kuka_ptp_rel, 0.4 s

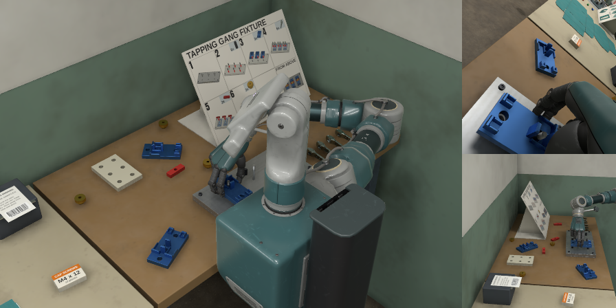R joints 65 74 -70 113 115 -67 -60, 413 -197 57, 0 3 -100, -2 100 3, 53, tips 16 11 125, 24 79 126, 6 79 126, -10 43 56, -22 42 51. Torso joints 597. Base. Camera -507 643 1159, 57 -53 -62, -68 -73 0

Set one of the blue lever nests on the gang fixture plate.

PTP_REL {A1 -2.08, A2 -0.31, A3 -0.77, A4 -0.55, A5 -1.07, A6 1.90, A7 -1.50}
GRIP(37.8)
SET_thumb({thumb_x -1.0, thumb_y -0.9, thumb_z 0.0})
